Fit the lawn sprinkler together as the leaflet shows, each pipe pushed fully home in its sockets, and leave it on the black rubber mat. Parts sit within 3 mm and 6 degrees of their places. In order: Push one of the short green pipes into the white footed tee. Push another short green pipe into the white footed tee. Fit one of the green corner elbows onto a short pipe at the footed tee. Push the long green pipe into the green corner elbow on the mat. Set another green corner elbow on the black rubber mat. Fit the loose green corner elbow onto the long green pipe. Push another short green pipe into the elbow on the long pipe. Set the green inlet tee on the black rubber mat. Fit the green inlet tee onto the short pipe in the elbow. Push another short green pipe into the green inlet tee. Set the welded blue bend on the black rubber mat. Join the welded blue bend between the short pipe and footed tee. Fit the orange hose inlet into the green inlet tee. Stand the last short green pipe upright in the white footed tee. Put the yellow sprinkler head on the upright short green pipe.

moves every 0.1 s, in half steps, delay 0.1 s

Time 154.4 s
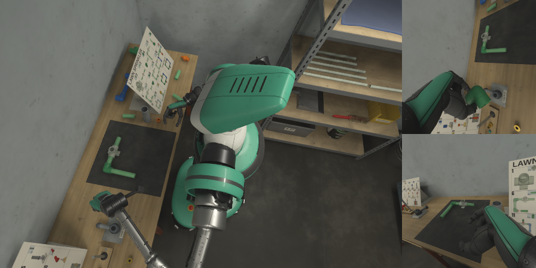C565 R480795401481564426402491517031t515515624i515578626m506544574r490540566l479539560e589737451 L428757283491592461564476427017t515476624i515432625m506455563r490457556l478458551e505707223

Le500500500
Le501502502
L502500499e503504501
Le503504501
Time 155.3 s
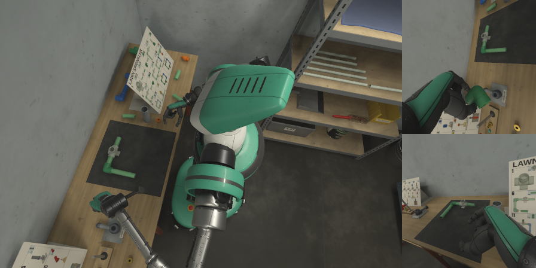C565 R480795401481564426402491517031t515515624i515578626m506544574r490540566l479539560e589737451 L428758283491592461564476427017t515476624i515432625m506455563r490457556l478458551e505708223

Le500500500
Le500500500
Le500500500
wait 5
L499498498500498500500
hold
Le500504500
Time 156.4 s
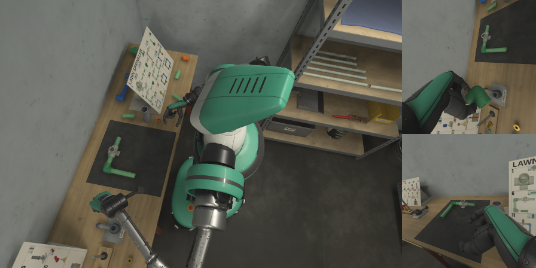C565 R480795401481564426402491517031t515515624i515578626m506544574r490540566l479539560e589737451 L428758283491592461565476428017t515476624i515432625m506455563r490457556l478458551e505708223

Le501504502
Le501504502
Le503502501
L501500497e503502501
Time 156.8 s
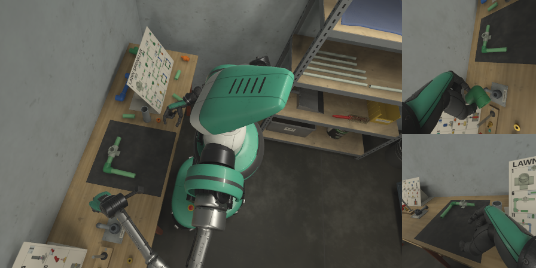C565 R480795401481564426402491517031t515515624i515578626m506544574r490540566l479539560e589737452 L428757283491592461565476428017t515476624i515432625m506455563r490457556l478458551e505708223

Le503504501
Re499500498 Le496584511
L503508507e493598514
L508518527
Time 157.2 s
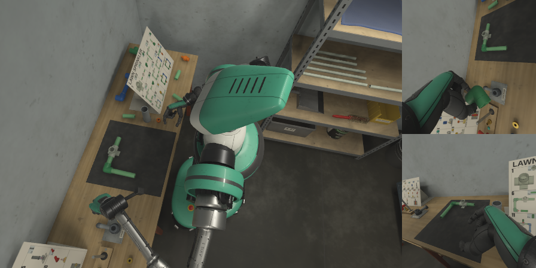C565 R480794401481564426402491517031t515515624i515578626m506544574r490540566l479539560e589737452 L428757281492592461566476429017t515476624i515432625m506455563r490457556l478458551e506711223

L515536548500512500500
L520540550498520501500
L526546545499530498500
L530550548500544500500
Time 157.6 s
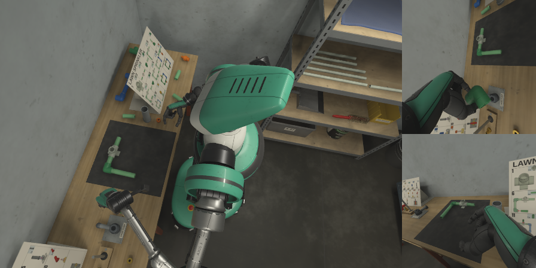C565 R480795401481564426402491517031t515515624i515578626m506544574r490540566l479539560e589737451 L431764289488592462559476423017t515476624i515432625m506455563r490457556l478458551e505722225

L531550545500552500500
L529548542500556500500
L526546539502558499500
L526544539502558499500
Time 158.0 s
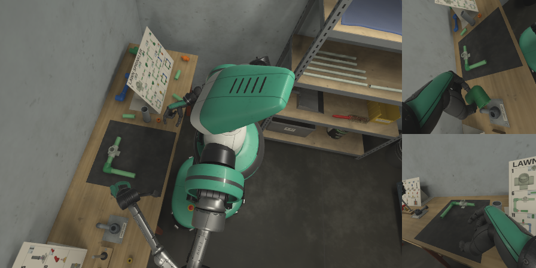C565 R480794401481564426402491517031t515515624i515578626m506544574r490540566l479539560e589737451 L437775299474591469525475407017t515476624i515432625m506455563r490457556l478458551e505725226

L525542537502558499500
L522540534500558500500
L521540532500560500500
L522540534500560500500
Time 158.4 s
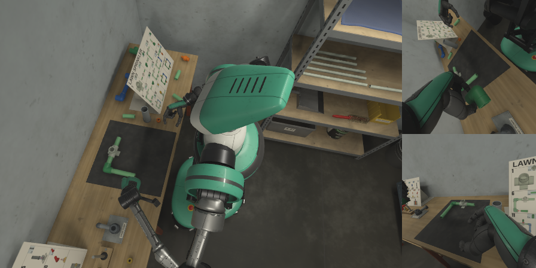C565 R480795401481564426402491517031t515515624i515578626m506544574r490540566l479539560e589737451 L442784307464592482484476404017t515476624i515432625m506455563r490457556l478458551e505731228

L522540534499560498500
L522540534499560498500
L522542534500560500500
L522544534500558500500
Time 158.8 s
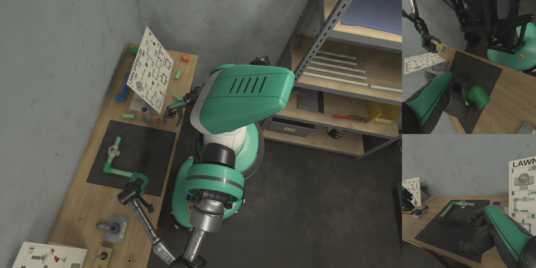C565 R480795401481564426402491517031t515515624i515578626m506544574r490540566l479539560e589737451 L447793315460592499445476420017t515476624i515432625m506455563r490457556l478458551e502740233

L522548534500558500500
L522552534500556500500
L519554533500552500500
L517556530500546500500
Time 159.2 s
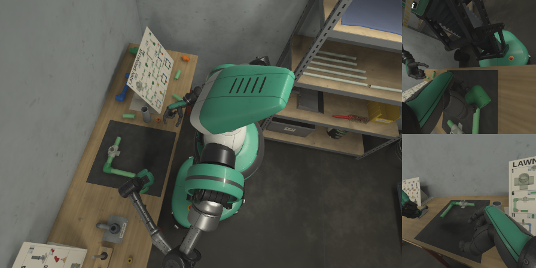C565 R480795401481564426402491517031t515515624i515578626m506544574r490540566l479539560e589737451 L451803323463592516417475450017t515476624i515432625m506455563r490457556l478458551e498749240

L512556523499536498500
L508556514499524498500
L505548507500512500500
L503536503
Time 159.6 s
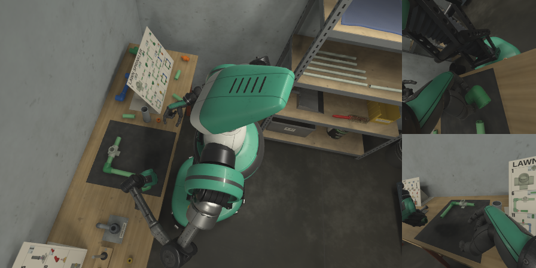C565 R480795401481564426402491517031t515515624i515578626m506544574r490540566l479539560e589737451 L454815328469592523408476470017t515476624i515432625m506455563r490457556l478458551e495755247

L500520500
L502508499500500500500
hold
L500500500
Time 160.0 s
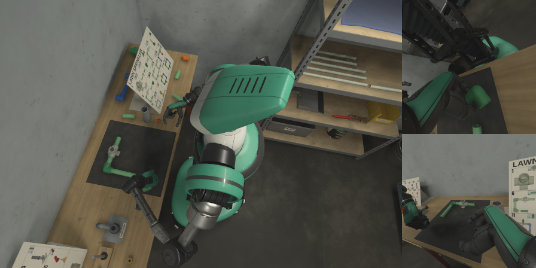C565 R480795401481564426402491517031t515515624i515578626m506544574r490540566l479539560e589737451 L454819328468592524407476471017t515476624i515432625m506455563r490457556l478458551e495756248

hold
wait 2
L502514504497506499500
L505528507495510498500
L503530507495506498500
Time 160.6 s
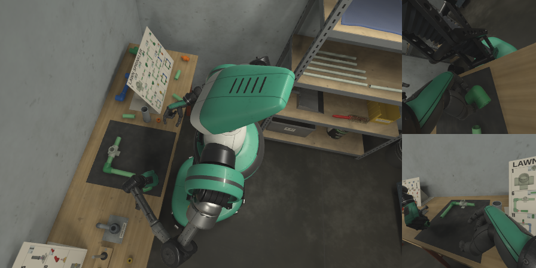C565 R480795401481564426402491517031t515515624i515578626m506544574r490540566l479539560e589737451 L454821329470592524407476474017t515476624i515432625m506455563r490457556l478458551e495757249

L501522502497502499500
L500516500
L500512500
L500506500
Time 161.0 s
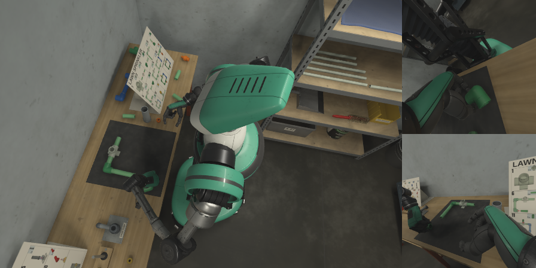C565 R480795401481564426402491517031t515515624i515578626m506544574r490540566l479539560e589737451 L455826329471593522406476476017t515476624i515432625m506455563r490457556l478458551e494759252

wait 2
Lt500490498i501510497
Lt500497499i500503499
Lt500501500i500499500
Lt500501500i500499500
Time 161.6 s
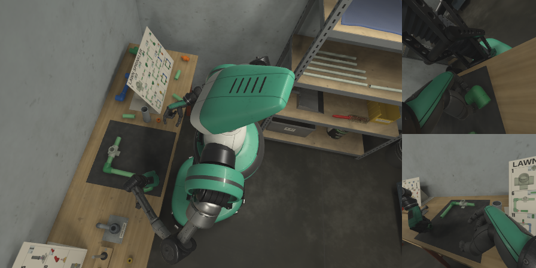C565 R480795401481564426402491517031t515515624i515578626m506544574r490540566l479539560e589737451 L455826329471593523406476476018t515476624i515432625m506455563r490457556l478458551e494759252

Lt500501500i500498500
Lt500502500i500498500
Lt500505500i500494500m500501502r500501501l500501501
Lm500501505r500501502
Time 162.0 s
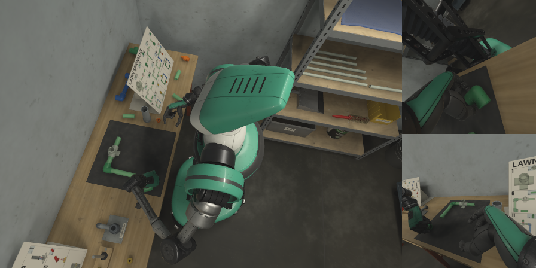C565 R480795401481564426402491517031t515515624i515578626m506544574r490540566l479539560e589737451 L455826329471593522406476476022t515479624i515429625m506455563r490457556l478458551e494759252

Lt500502500i500497500m500500506r500502506l501502505
Lm500500506r500501504l501501503
R497500499 L500498500t500502500i500497500m500500506r500503504l501501505
R487498495 L504484500m500501505r500502504l500501504
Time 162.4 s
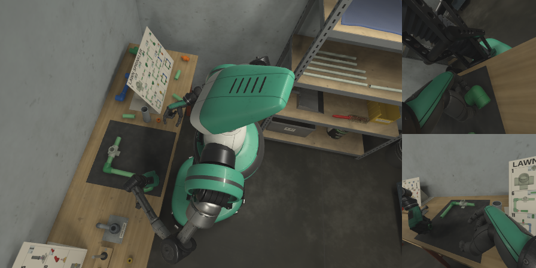C565 R480795401481564426402491517031t515515624i515578626m506544574r490540566l479539560e589737451 L455826329471593523406476476027t515482624i515425625m506456570r490459561l478460555e494759252

R473496488 L508468499500498500500l500501504
R456496474503498501500 L507458497497486497500
R444500457507494501500 L503456497492472492500r500499501
R439506435512488501500 L498460495488456488500r500499501
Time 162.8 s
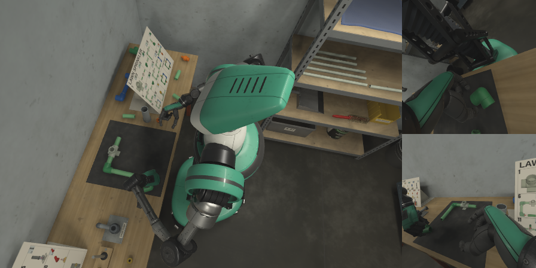C565 R473794397482565426402491515031t515515624i515578626m506544574r490540566l479539560e582739456 L456820329470594519407477470029t515484624i515422625m506457574r490461565l478461559e495757250

R443510416516484502500 L492462491487442486500r500499501
R453514403519480505500 L488466488488436483500
R462518399522478506500 L485470485489436481500e508502499
R470522397521476508500 L482476484490436478500
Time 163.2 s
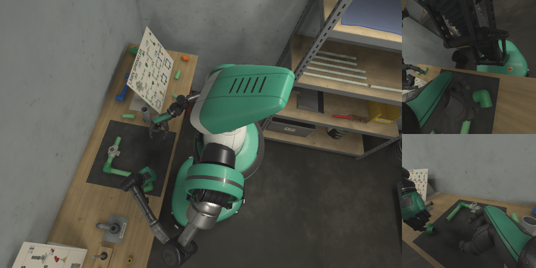C565 R462797379490573432401487502031t515515624i515578626m506544574r490540566l479539560e571758447 L454812326477597499425482437030t515484624i515422625m506457574r490460566l478461559e495756248

R472522396521476508500 L481480486495434478500
R477524397520478511500 L480482485497434477500
R477524397520478511500 L479482483499436477500
R479528402517482508500 L479482481501436478500
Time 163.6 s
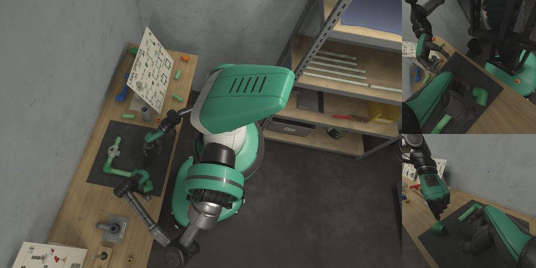C565 R457803358495582443403482483031t515515624i515578626m506544574r490540566l479539560e557771434 L451808322497599489460489409030t515484624i515422625m506457574r490460566l478461559e497756248

R479530413512486508500 L479484481504436479500
R486536432507490506500 L478484479506436480500
R489538450504494505500 L478486479508436479500
R495534474 L480486478511434480500
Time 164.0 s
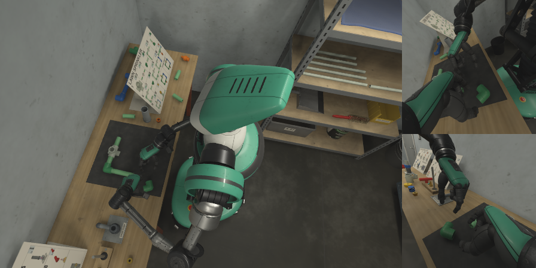C565 R453810342496586449406480472031t515515624i515578626m506544574r490540566l479539560e548777422 L447805318517598496504495400030t515484624i515422625m506457574r490460566l478461559e501755244

R500528491 L481486476512434484500
R503516501500500500500 L481486476515436485500
L481488476518436486500
R500500500 L478488475519436488500
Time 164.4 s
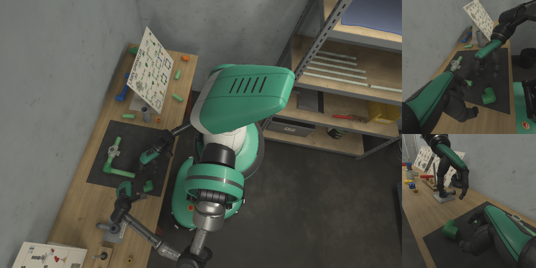C565 R453815340496586450406479472031t515515624i515578626m506544574r490540566l479539560e546778419 L443802314527595517550501413030t515484624i515422625m506457574r490460566l478461559e509753239

L479486472518438490500
L478486470519442494500e559502494
L479486472518448496500
L477484473512462497500
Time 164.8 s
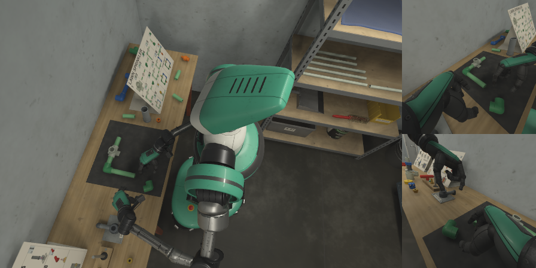C565 R453815339496586450406479472031t515515624i515578626m506544574r490540566l479539560e546778419 L438799309520589541582507444030t515484624i515422625m506457574r490460566l478461559e520751236

L475482474508474499500
L476484475
L480488480
L489492490
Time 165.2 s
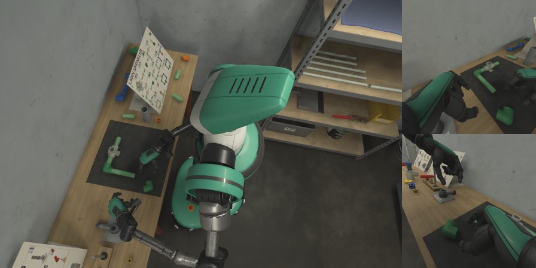C565 R453815339496586450406479472031t515515624i515578626m506544574r490540566l479539560e546778419 L433795304514586549590509458030t515484624i515422625m506457574r490460566l478461559e525752237

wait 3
L500500500
hold
L500500500500498500500
hold
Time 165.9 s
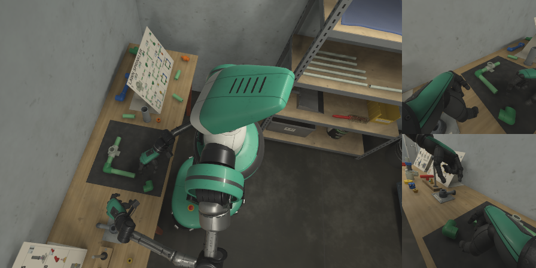C565 R453815339496586450406479472031t515515624i515578626m506544574r490540566l479539560e546778419 L432795303514586548590509458030t515484624i515422625m506457574r490460566l478461559e524752236

hold
hold
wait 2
L500502500
hold
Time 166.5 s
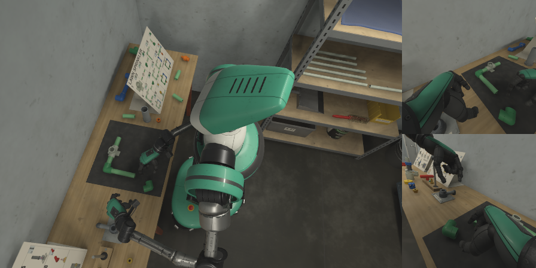C565 R453815339496586450406479472031t515515624i515578626m506544574r490540566l479539560e546778419 L432795303514586548591509459030t515484624i515422625m506457574r490460566l478461559e524752236

hold
hold
R500514489
R499528477
R500534470
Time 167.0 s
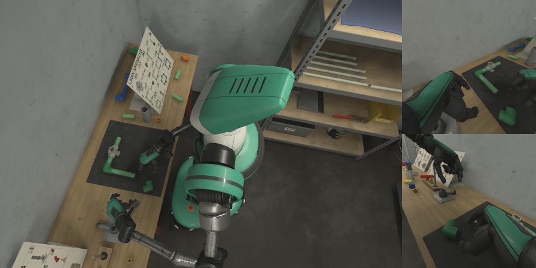C565 R452816339496586450406479472031t515515624i515578626m506544574r490540566l479539560e546778419 L432795303514586548591509459030t515484624i515422625m506457574r490460566l478461559e524752236

R501534467
R502530471
R503524477t500503500i500497500
R502516484i500496499 L501498502
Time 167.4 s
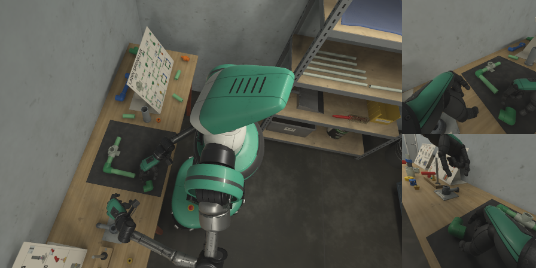C565 R453823332496586450406479472031t515515624i515578626m506544574r490540566l479539560e545779413 L432795303514586548591509459030t515484624i515422625m506457574r490460566l478461559e524752236

R500510491t500508500i500492499m500500498r500500498l500500498
Rt500504500i500496500m500500501r499500500l500499500
Rt500504500i500496500m500500501r500500501
Rt500503500i500496500r500500501l500500501
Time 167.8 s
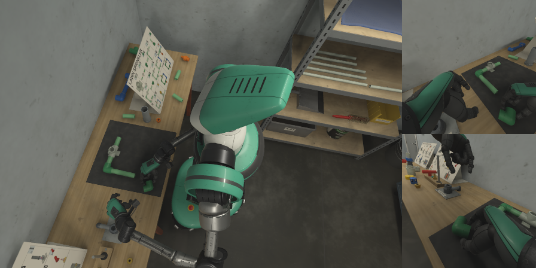C565 R453826330496586450406479472021t515522624i515571625m506543573r490540565l479539559e545780411 L432795303514586548591509459030t515484624i515422625m506457574r490460566l478461559e524752236

Rt500504500
Rt500499500i500501500
Rt500504499i500496499m500500499r500500499
Rt500509498i501491498m500500497r500500497l501500497
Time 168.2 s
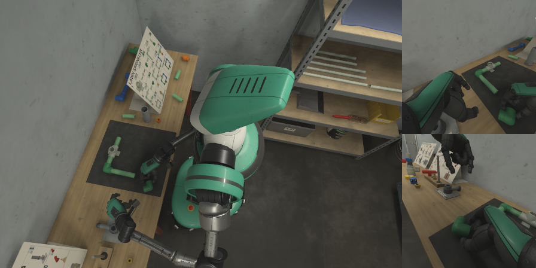C565 R453826330496586450406479472020t515523624i515570625m506543574r490540566l478539560e545780411 L432795303514586548591509459030t515484624i515422625m506457574r490460566l478461559e524752236

Rt500513497i501488497
Rm500500497r500500497
Rt501512498i501488498m500500497r500500497l501501497
Rm500500497
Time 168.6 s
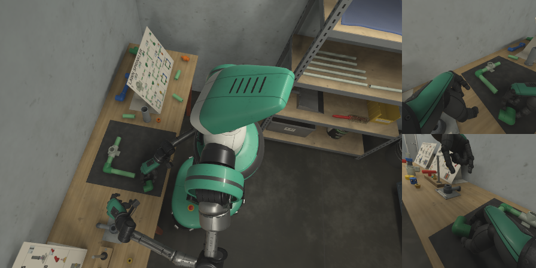C565 R453826330496586450406479472017t515524624i515568625m506543570r490540563l479539557e545780411 L432795303514586548591509459030t515484624i515422625m506457574r490460566l478461559e524752236

Rm500500497r500500497l500500498
Rm500500497r500501497l500500498
Re481496526
Rm500500497r500501498l500501498e458490553
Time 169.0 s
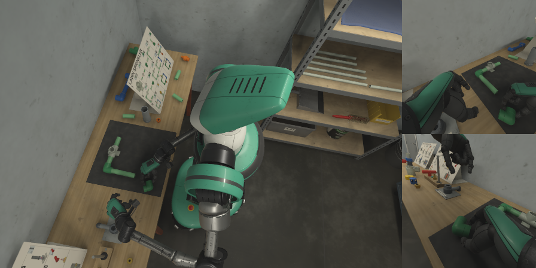C565 R453826330496586450406479472017t515524624i515568625m506544566r490540559l479540553e545780411 L432795303514586548591509459030t515484624i515422625m506457574r490460566l478461559e524752236

Re445486563 L500500500
R499502503e442482558
Rm500501499r500501499l500501499e442478552
Re440474548
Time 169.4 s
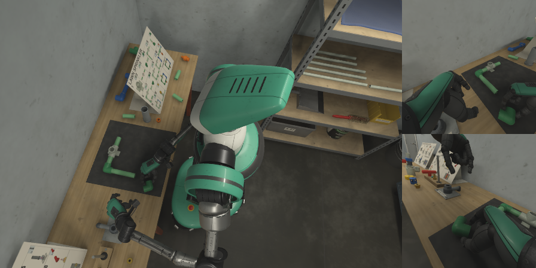C565 R453826330496586449406479472017t515524624i515568625m506544564r490541557l478541552e535777422 L432795303514586548591509459030t515484624i515422625m506457574r490460566l478461559e524752236

R501500502500500500500e440472542
Rm500501499r499501499e440470537
R499500503500500500500e439468531
Re437464525
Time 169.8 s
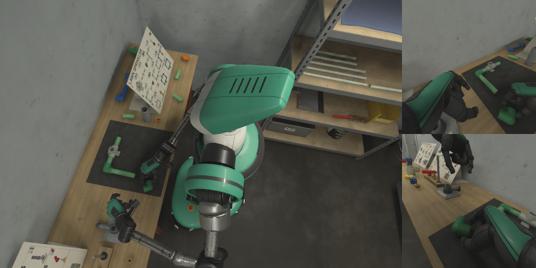C565 R453826330496586450407479471018t516524624i515568625m506545563r490542556l478542551e523771431 L432795303514586548591509459030t515484624i515422625m506457574r490460566l478461559e524752236

Re437460521
Re445464515
hold
hold
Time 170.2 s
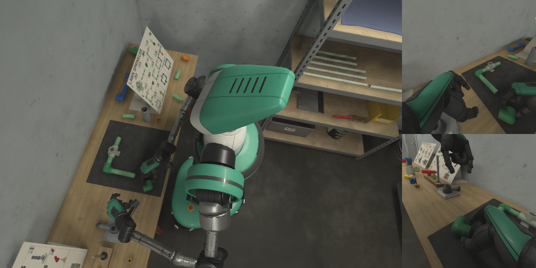C565 R453826330496586450407479471018t516524624i515568625m506545562r490542556l478542551e511764436 L432795303514586548591509459030t515484624i515422625m506457574r490460566l478461559e524752236

R500500500
hold
Lt500499500i500501500
R500490500 L496502511
R500476500 L488506523t501494500i501505500m500500499r500500499l501499499
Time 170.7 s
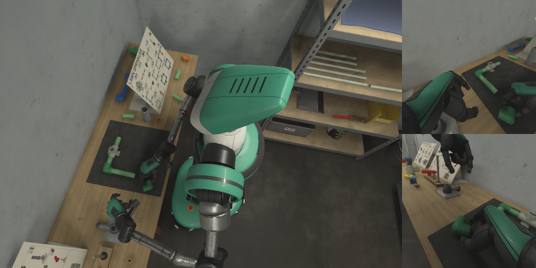C565 R453826330496586450407479471018t516524624i515568625m506545562r490542556l478542551e510763436 L432795303514586548591509459029t515484624i515423625m506457574r490460566l478461559e524752236

R499462503500508500500 L481510537497508503500t500497500i500503500m500500501r500500501l501500500
R500454509500518500500e508498509 L477512543492518506500t500497500i500503500m500500501r500500501
R498460520500534500500e527512506 L476514545488532512500t500501500i499500500
R497476532500546500500e544526496 L477512547486542517500
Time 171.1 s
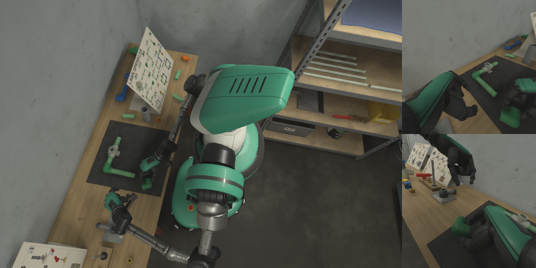C565 R452818332492586450404479480018t515524624i515568625m506545562r490542556l478542551e510762438 L428797311516589544586509450024t515480624i515426625m506457574r490460566l479461560e518754239

R494498537500552500500e550534485 L479512546483548521500t500501500
R490512537500550500500e544532476 L481510541484552522500t500499500
R486526528500538500500e530526474 L482512538487552525500t500499500
R484536518500524500500t499512497i502488497e516518476 L484510538490552526500i500501500
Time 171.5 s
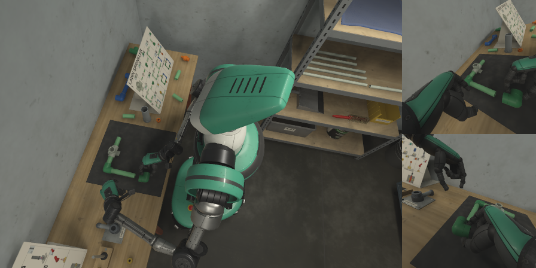C565 R450818339476586456403480514018t515524624i515568625m506545562r490542556l478542551e519768435 L424800320515595527561513422024t515481624i515426625m506457574r490460566l479461560e504757245

R485536511501514502500e507510482 L484510538492552527500
R489530505 L484512538497552528500
R495518502 L484514538499552529500
Rt502512497 L483516536501552528500
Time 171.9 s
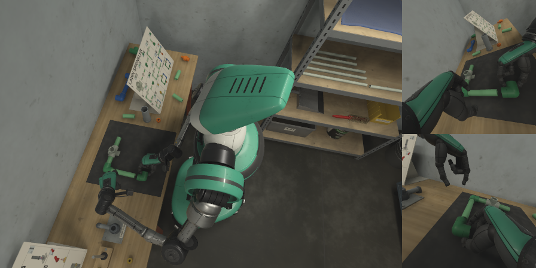C565 R447825341471586459405479522018t513524624i515568625m506545562r490542556l478542551e521771431 L420803327504598520524518405024t515480624i515426625m506457574r490460566l479461560e495759252

R500500500 L483516536503548527500
R500500500 L483518536506544524500
L485522535505534517500
L483526531503522512500
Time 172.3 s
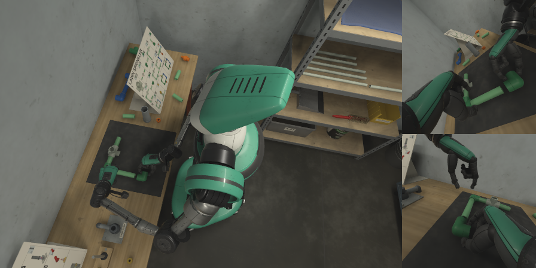C565 R447825342471586459405479522018t514524624i515568625m506545562r490542556l478542551e521771431 L416807335493597523487522403024t515480624i515426625m506457574r490460566l479461560e487761261

L488530523501512506500
L496528511
L501520502
hold
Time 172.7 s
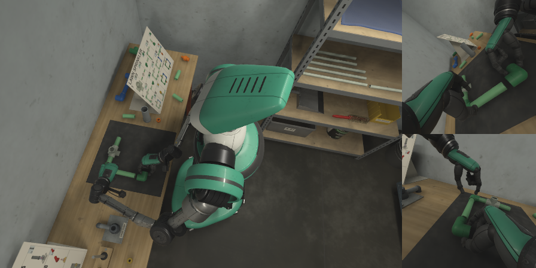C565 R447825342471586459405479522018t514524624i515568625m506545562r490542556l478542551e521771431 L414813339492597524478522405024t515480624i515426625m506457574r490460566l479461560e483762268

Rt503512498
hold
hold
hold
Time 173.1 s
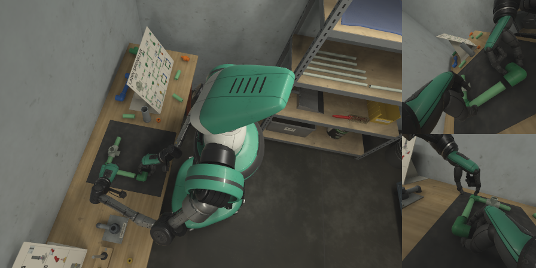C565 R447825342471586459405479522018t515524624i515568625m506545562r490542556l478542551e521771431 L414813339492597524479522405024t515480624i515426625m506457574r490460566l479461560e483762268

hold
R497502503492502497500 L503516503502498504500
R494504507485504496500 L508534508502498505500
L511546510502498505500
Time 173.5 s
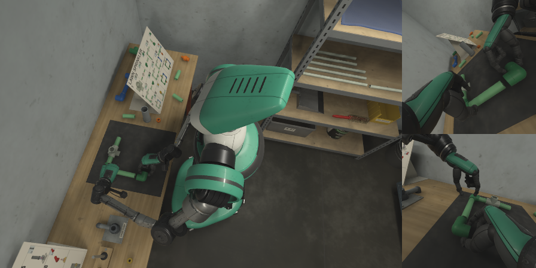C565 R447826342472585456405481524018t515524625i515568625m506545562r490542556l478542551e521771431 L414816339490596525479522405024t515480624i515426625m506457574r490460566l479461560e484762268

L508546509502500505500
L508540508
R500500500 L505528507t500498500i500503500
L504520505t500497500m500500499r500500499
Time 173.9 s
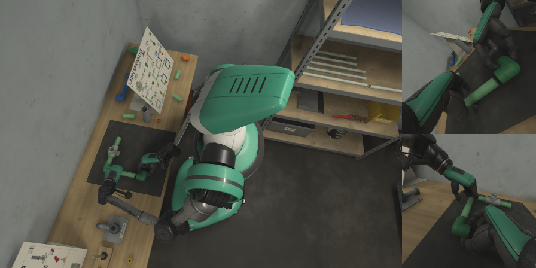C565 R446826342472584453405482525018t515524625i515568625m506545562r490542556l478542551e522771432 L416824341487596526479523405024t515480624i515426625m506457574r490460566l479461560e486765271

L501512502t500493499i501507499m500500497r500500498l500499498
Lt500497500i500504500m500499500r499500500l500499500
Lt500497500i500504500m500500501r500500501l500500501
Lt500498501i500503501r500500501
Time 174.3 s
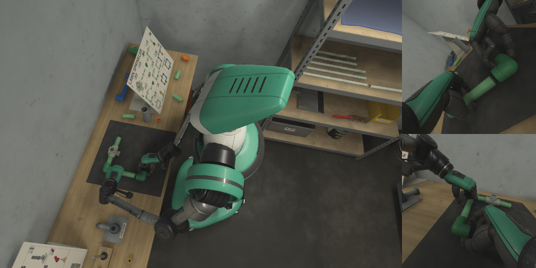C565 R446826342472584454405482525018t515524625i515568625m506545562r490542556l478542551e522771432 L416827342487596526479523405016t515475624i515432625m506456573r490460566l479461559e486766272

Lt500497500i500504500
Lt500496500i500505500
Lt500495500i500500499
Lt500499500i500502500
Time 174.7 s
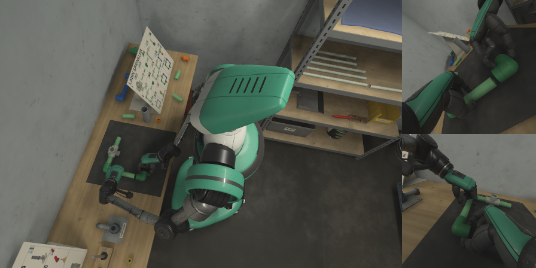C565 R446826342472584454405482525018t515524625i515568625m506545562r490542556l478542551e522771432 L416826342487596526479523405011t515472624i515435626m506457574r490460566l479461560e486766272

Lt500496498i501507498m500500499r500500499l500500499
Lt501491497i502513497m500500497r500500497l500500497
Lt501488497i502514496m500500497l501500497
Lm500500497r500500497l501499497
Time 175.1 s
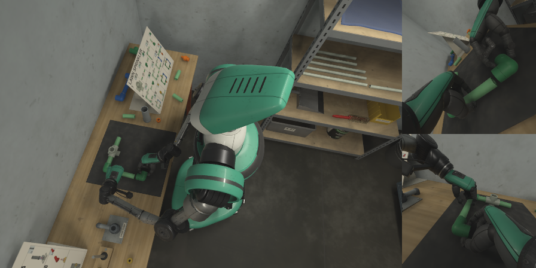C565 R446826342472584454405482525018t515524625i515568625m506545562r490542556l478542551e522771432 L416826342487596526479523405010t515472624i516436625m506457572r490460564l478461558e486766272

Lm500500497r500500497l501499497
Lt501488497m500500497r500500497
Lm500500497r500500497l500500498
hold
L500498500500500496500m500500497r500499497l500500498
